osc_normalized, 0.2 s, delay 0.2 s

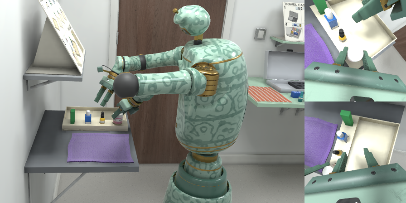R 528 -36 105, 43 33 -84, 61 -79 0, 50. L 433 25 71, 55 -38 -75, -57 -82 0, 43. Base. Camera 298 1506 679, -1 -94 -34, -100 -2 8

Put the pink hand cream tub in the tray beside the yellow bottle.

[0.000, 0.000, 0.000, 0.000, 0.000, 0.000, 0.10, 0.003, 0.000, -0.017, 0.000, 0.000, 0.000, 0.33, 0.000, 0.000, 0.000]
